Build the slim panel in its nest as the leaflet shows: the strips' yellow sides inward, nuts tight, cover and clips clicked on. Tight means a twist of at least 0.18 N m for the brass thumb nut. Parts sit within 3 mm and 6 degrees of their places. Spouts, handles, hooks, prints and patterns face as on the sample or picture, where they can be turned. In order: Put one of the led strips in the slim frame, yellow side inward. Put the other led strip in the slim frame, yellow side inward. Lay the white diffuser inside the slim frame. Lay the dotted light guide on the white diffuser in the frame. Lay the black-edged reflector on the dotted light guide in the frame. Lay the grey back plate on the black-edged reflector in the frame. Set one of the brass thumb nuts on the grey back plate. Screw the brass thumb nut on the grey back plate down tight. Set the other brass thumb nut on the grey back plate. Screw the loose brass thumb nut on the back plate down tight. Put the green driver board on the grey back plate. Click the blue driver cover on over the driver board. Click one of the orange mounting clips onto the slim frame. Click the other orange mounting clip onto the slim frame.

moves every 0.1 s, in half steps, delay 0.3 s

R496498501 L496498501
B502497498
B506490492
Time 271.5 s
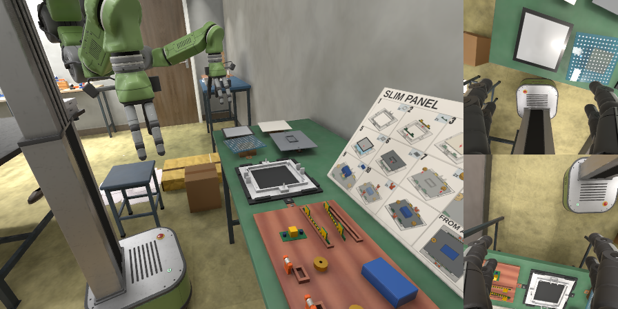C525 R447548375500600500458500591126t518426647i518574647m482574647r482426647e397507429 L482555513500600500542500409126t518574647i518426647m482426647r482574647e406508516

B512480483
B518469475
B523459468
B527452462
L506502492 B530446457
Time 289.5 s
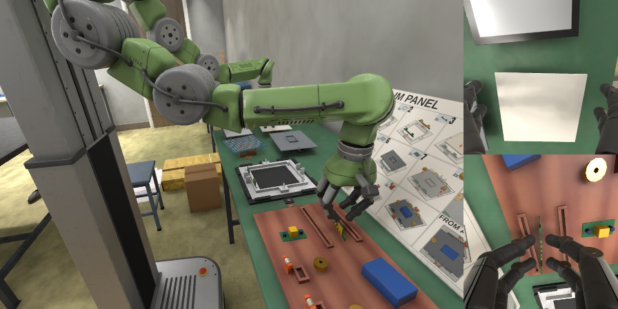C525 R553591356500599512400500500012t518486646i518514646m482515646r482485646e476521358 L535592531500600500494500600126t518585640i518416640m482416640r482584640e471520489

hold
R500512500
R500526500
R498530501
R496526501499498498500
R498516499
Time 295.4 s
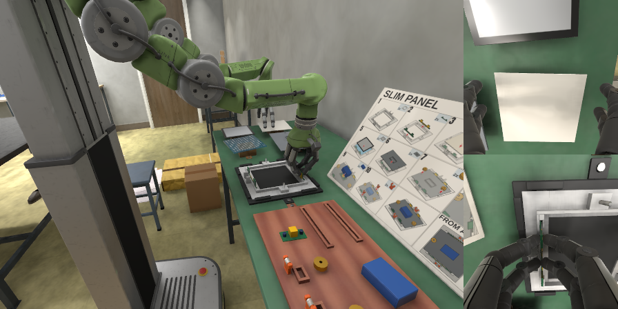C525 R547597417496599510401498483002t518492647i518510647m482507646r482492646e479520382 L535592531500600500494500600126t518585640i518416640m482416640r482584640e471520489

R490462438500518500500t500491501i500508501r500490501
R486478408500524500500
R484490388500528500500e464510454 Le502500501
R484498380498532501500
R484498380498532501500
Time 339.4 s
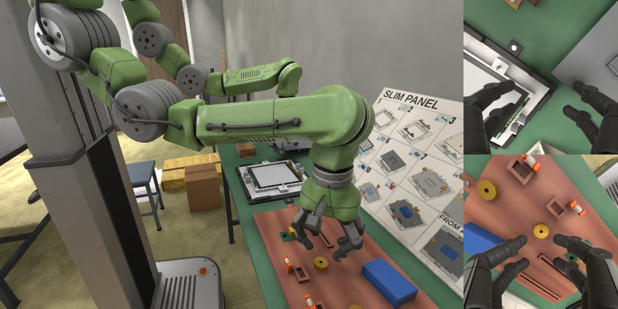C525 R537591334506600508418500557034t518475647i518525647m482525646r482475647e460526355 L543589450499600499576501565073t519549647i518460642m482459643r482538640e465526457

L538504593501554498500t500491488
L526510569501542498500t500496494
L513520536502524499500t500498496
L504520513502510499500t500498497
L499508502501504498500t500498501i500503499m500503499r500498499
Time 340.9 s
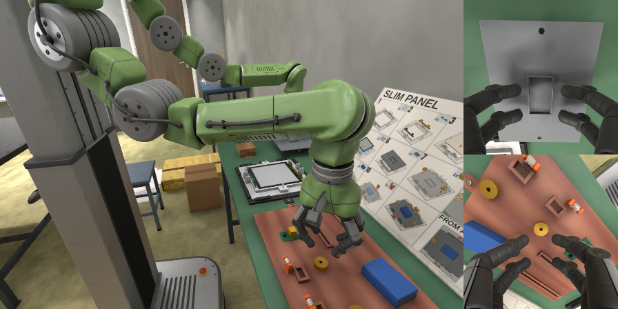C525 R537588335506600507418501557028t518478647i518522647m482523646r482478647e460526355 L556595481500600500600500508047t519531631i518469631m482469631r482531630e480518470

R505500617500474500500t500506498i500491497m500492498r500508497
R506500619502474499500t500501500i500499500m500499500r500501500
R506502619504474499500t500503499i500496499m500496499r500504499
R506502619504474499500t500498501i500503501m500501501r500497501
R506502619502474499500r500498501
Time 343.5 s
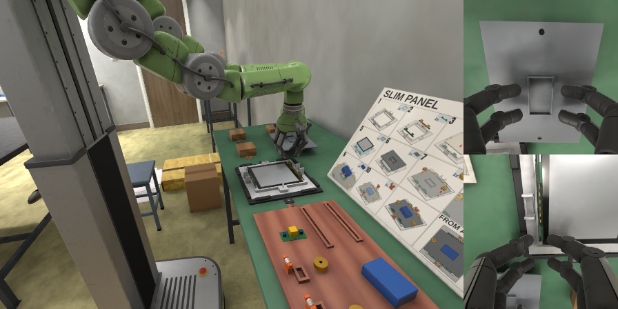C525 R543591437498599512401500484017t518483647i518517646m482517646r482483647e478517390 L556595481500600500600500508047t519531631i518469631m482469631r482531630e480518470

R498518499
R498510499
R498504499
hold
hold
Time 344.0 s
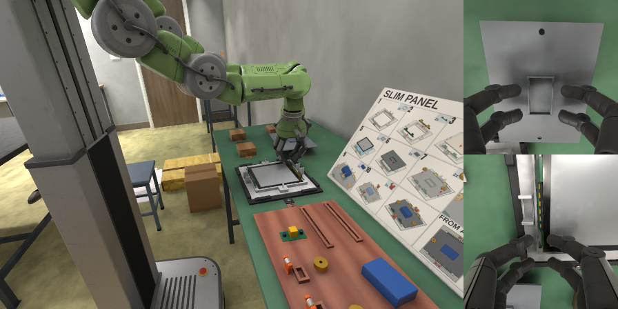C525 R543596437498599512401500484017t518483647i518517646m482517646r482483647e479517390 L556595481500600500600500508047t519531631i518469631m482469631r482531630e480518470

hold
Rt500505500i500496500m500496500r500505500
hold
Rt500505500i500495500m500496500r500505500
Rt500505500i500495500m500495500r500505500
Rt500505500i500495500r500505500
Rt500505500i500495500m500495500r500505500
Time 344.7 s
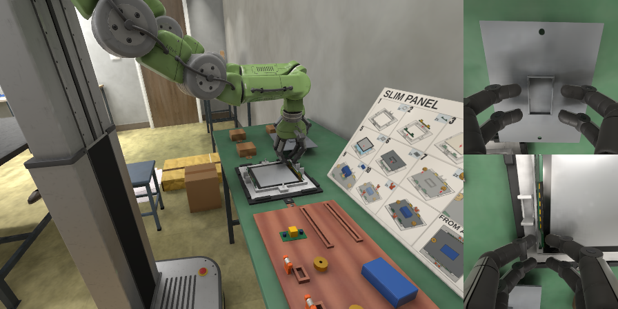C525 R543597437498599512401500484010t518488647i518514646m482514646r482487647e479517390 L556595481500600500600500508047t519531631i518469631m482469631r482531630e480518470

Rt500505500i500495500m500495500r500506500
Rt500500499i500500499m500495500
Rt500503498i500496498m500498499r500503498
Rt500507496i500490495m500492496r500508495
R499498498t500512495i500484493m500486493r500514492
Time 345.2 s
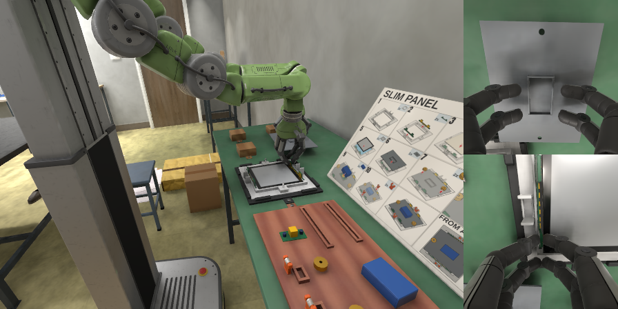C525 R543597437498599512401500484001t518493647i518509647m482508647r482493647e479517390 L556595481500600500600500508047t519531631i518469631m482469631r482531630e480518470

R501498498t500512495i500482492m500485492r500516492
R501498498i500483492
R502498499
hold
hold
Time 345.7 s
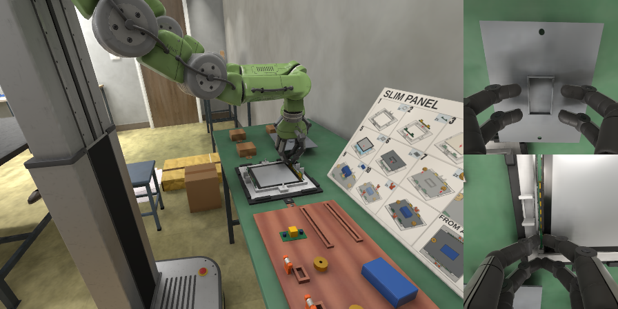C525 R543597437498599512401500484000t518494646i518508646m482506646r482495646e479517390 L556595481500600500600500508047t519531631i518469631m482469631r482531630e480518470

hold
Rt500506498i500491497m500493497r500508497
Rt500500499i500499500m500499500r500501500
Rt500499500i500501500m500501500r500499500
Rt500499500i500501500m500501500r500499500
Rt500498499i500502499m500502499r500498499
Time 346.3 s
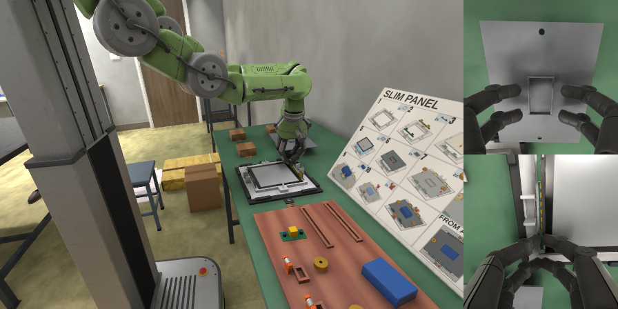C525 R543597437498599512401500484000t518494647i518508646m482506646r482495646e480517391 L556595481500600500600500508047t519531631i518469631m482469631r482531630e480518470

R498496499t500497499i500503499m500502499r500497499
R498484499t500493500i500508500m500507500r500492500
R497470497i500506501
R498452499i500503500m500505501r500494501
R497440497t500498500
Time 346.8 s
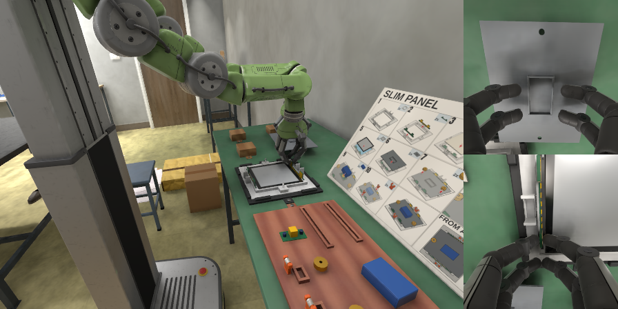C525 R543597437498599512401500484003t518491646i518510646m482509646r482493646e480517391 L556595481500600500600500508047t519531631i518469631m482469631r482531630e480518470

R498440499
R498456499m500501500
R498476499498500501500r500499500
hold
R499498498
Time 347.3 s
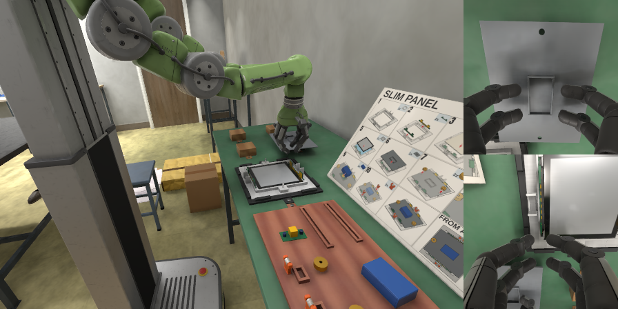C525 R543585437498599512401501484016t518484647i518516646m482515646r482485646e478516389 L556595481500600500600500508047t519531631i518469631m482469631r482531630e480518470

hold
R498498494t500497500i500503500m500503500r500497500
R496496480500502500500t500491500i500509500m500509500r500491500
R495496460500508500500m500509500r500491500
R493500431500514500500
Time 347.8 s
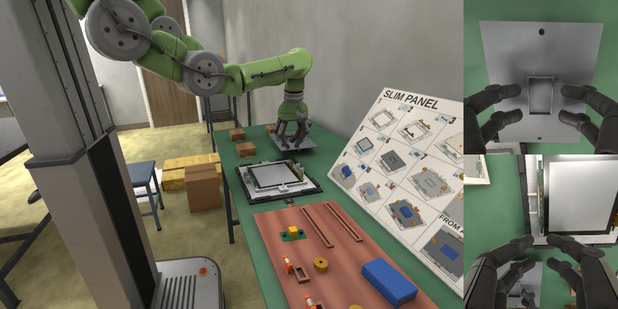C525 R543582437498599512401500484016t518484647i518516646m482516646r482484646e478515390 L556595481500600500600500508047t519531631i518469631m482469631r482531630e480518470

R492504409500520500500
R491506390500524500500
R489506384500524500500i500501500
R491506382498524501500
R491506382498526501500
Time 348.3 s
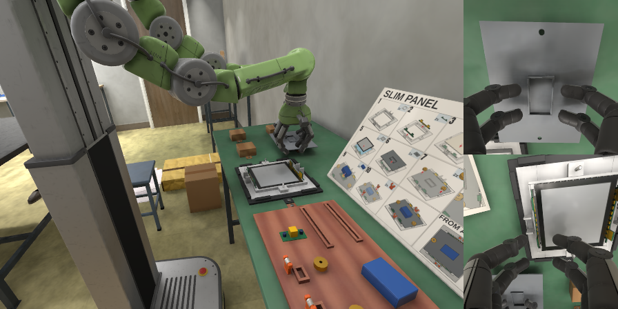C525 R543582424499599512400500493033t518475647i518524646m482525646r482475646e473520382 L556595481500600500600500508047t519531631i518469631m482469631r482531630e480518470

R491506382498526501500
R491506382498526501500
R491508382498526501500
R491506382498526501500
R491506382498524501500
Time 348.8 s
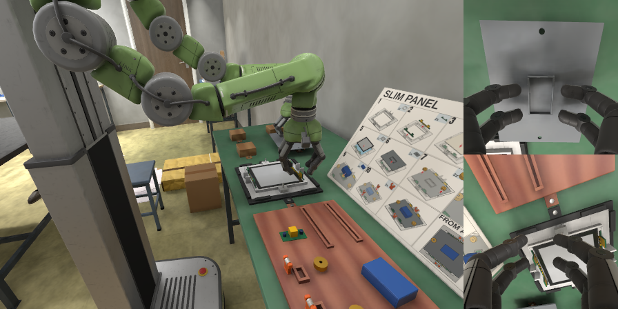C525 R541584396502599512401500514034t518475647i518525646m482525646r482475646e463525370 L556595481500600500600500508047t519531631i518469631m482469631r482531630e480518470

R491506382498524501500
R491506384498526501500
R492506386496526501500
R492506392496524501500
R493508404498520501500
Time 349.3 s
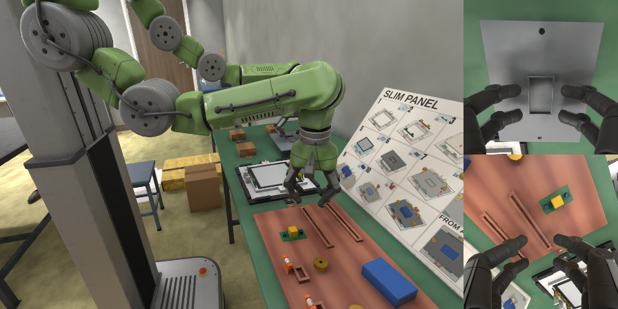C525 R538586361504599511408500539034t518475647i518525646m482525646r482475646e459526361 L556595481500600500600500508047t519531631i518469631m482469631r482531630e480518470

R496516435498514499500
R495524468498508501500
R497518490498504501500
hold
hold
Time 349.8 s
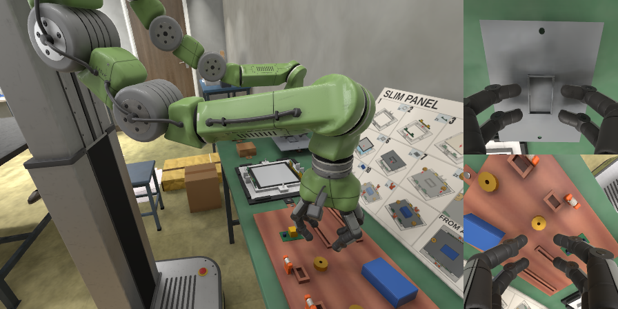C525 R537588336506599509417500555034t518475647i518525646m482525646r482475646e460526355 L556594481500600500600500508047t519531631i518469631m482469631r482531630e480518470

hold
hold
hold
hold
R499498502
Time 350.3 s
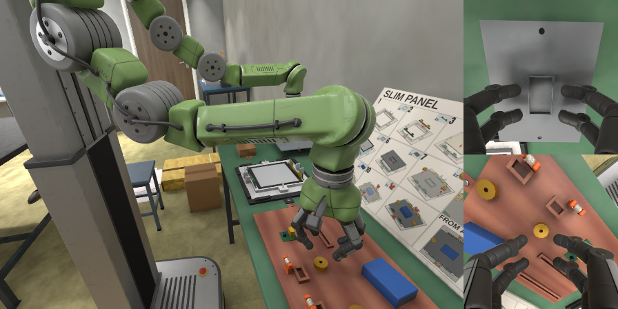C525 R537591334506599508418500557034t518475647i518525646m482525646r482475646e460526355 L556595481500600500600500508047t519531631i518469631m482469631r482531630e480518470

hold
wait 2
L498506501
L498514501500498500500
L496518499
L498514501
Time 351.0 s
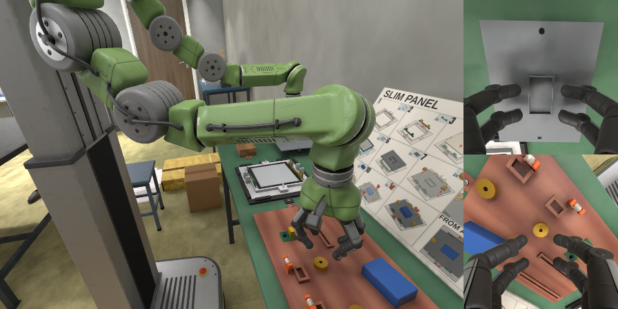C525 R537591334506599508418500557034t518475647i518525646m482525646r482475646e460526355 L556595481500600500600500508047t519531631i518469631m482469631r482531630e480518470

L496510501
L498502501
hold
hold
Lt500499500i500503500m500503500r500497500
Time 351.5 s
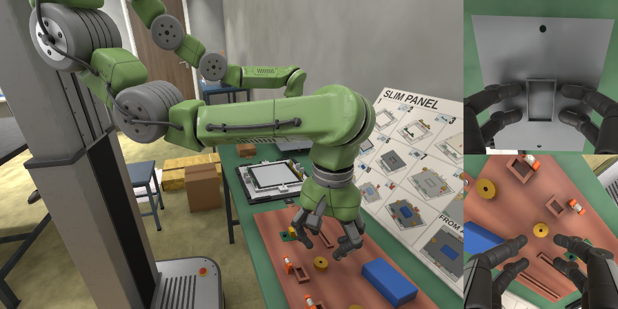C525 R537591334506599508418500557034t518475647i518525646m482525646r482475646e460526355 L556598481500600500600500509047t519531631i518469631m482469631r482531630e481518470

Lt500496500i500505500m500505500r500495500
hold
Lt500494500i500505500m500505500r500495500
Li500505500m500505500r500495500
Li500505500m500505500r500495500
Lt500498500i500505500m500502500r500495500
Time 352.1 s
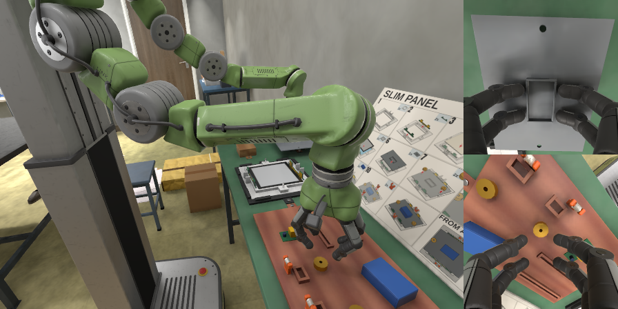C525 R537591334506599508418500557034t518475647i518525646m482525646r482475646e460526355 L556598481500600500600500509039t519528631i518473630m482473630r482527630e481518470

L498498501t500500499i500503499m500503499r500497499
L498484501t500499498i500505498m500505498r500495498
L494468495
L483462472i500504498
L468466441500498500500
R496498499 L456480415500496500500t500499500
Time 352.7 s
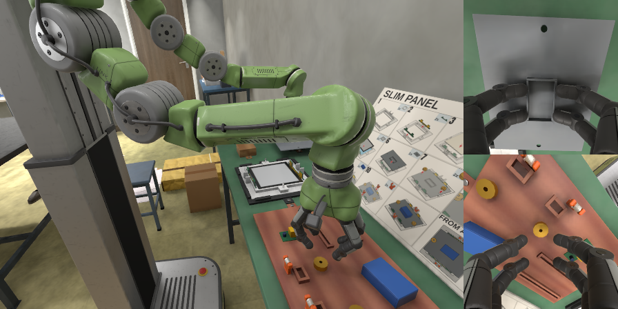C525 R537591334506599508418500557034t518475647i518525646m482525646r482475646e460526355 L556598481500600500600500509033t519525631i518476631m482476631r482524631e481518470

L450492400
L448498394499496502500i500503499
L450498394498496501500
L450500394498496501500
L447500397498496501500
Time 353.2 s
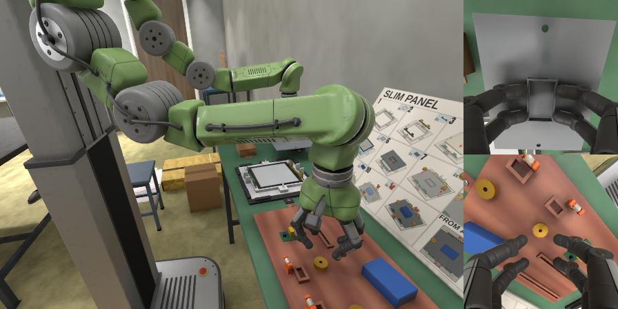C525 R537591334506599508418500557034t518475647i518525646m482525646r482475646e460526355 L548591464501600500599499511032t519525630i518477630m482477630r482524631e470524463

L447498397500496500500
L450498398500496500500
L454502407498496501500
L462508426
L476518455
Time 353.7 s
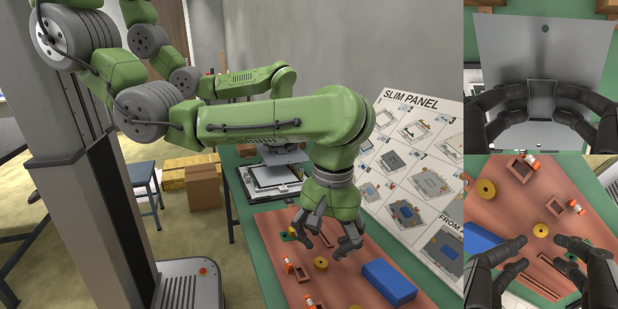C525 R537591334506599508418500557034t518475647i518525646m482525646r482475646e460526355 L534591436501600501599499515032t519525630i518477630m482477630r482524631e459528455

L490524480
L497518497
L499506502
hold
hold
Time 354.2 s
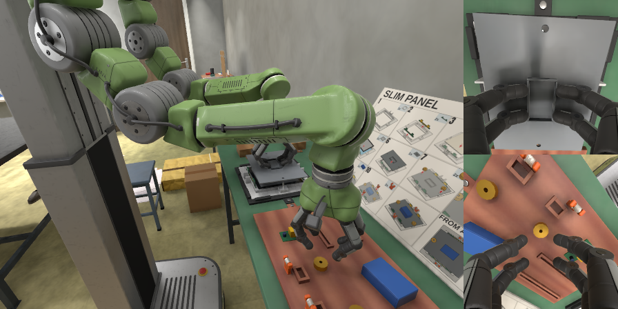C525 R537591334506599508418500557034t518475647i518525646m482525646r482475646e460526355 L527594419500600501599500517032t519525630i518477630m482477630r482524631e456529450

L497498503499496498500r500495497
L495500504
L497506503499496498500
L499512502
L498516501
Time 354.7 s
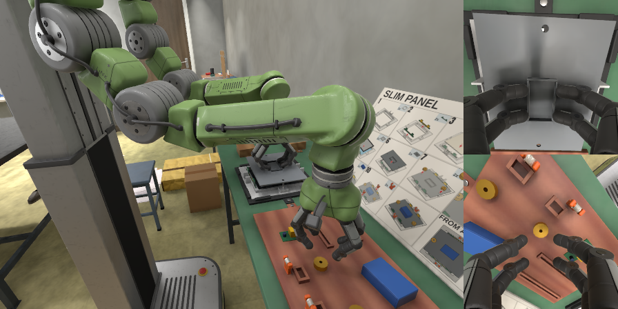C525 R537591334506599508418500557034t518475647i518525646m482525646r482475646e460526355 L527595419501600500598499518032t519525630i518477630m482477630r482524630e455530451

L496514501
L498514501
L499514502
L499510502
L498506501
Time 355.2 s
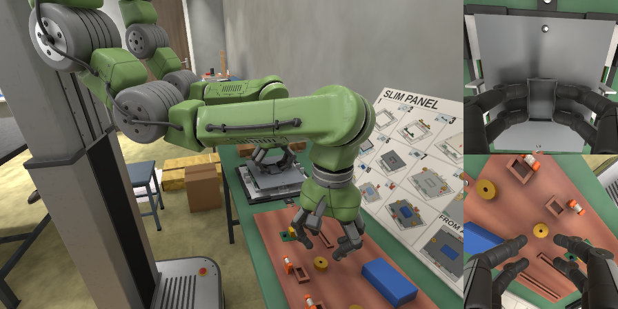C525 R537591334506599508418500557034t518475647i518525646m482525646r482475646e460526355 L526599420501600500598499519032t519525630i518477630m482477630r482524630e455530451

L498502501
hold
hold
Li500502499m500502499r500498499
Lt500499500i500501500m500501500r500499500
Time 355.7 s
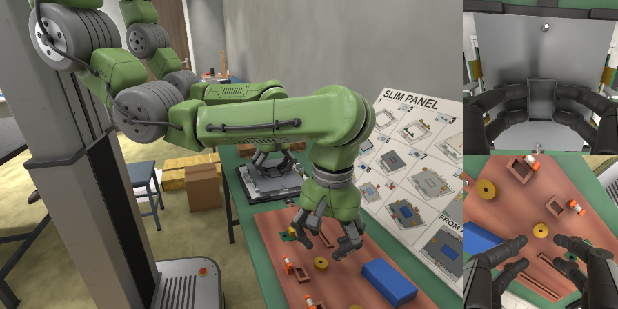C525 R537591334506599508418500557034t518475647i518525646m482525646r482475646e460526355 L526601420501600500598499519032t519525630i518477630m482477630r482524630e455530451

Lt500501500i500499500m500499500r500501500
Lt500502500i500498500m500498500r500502500
Lt500503500i500497500m500497500r500502500
L498496501t500504500i500497500m500497500r500503500
L496478501t500504500i500495500m500495500r500504500
L496456507t500502500
L497446538i500497500
L496446572i500498500
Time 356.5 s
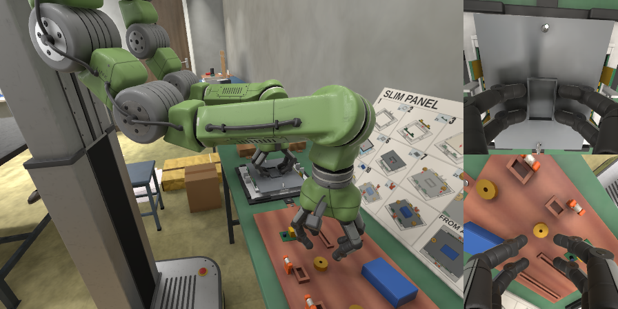C525 R537591334506599508418500557034t518475647i518525646m482525646r482475646e460526355 L526601420501600500598499519038t519528630i518474630m482474630r482526630e455530451

L494458602501500502500r500501500
L493470619e482506532
Re502494499 L491478628e484508530
L491478628501500502500
L492478629
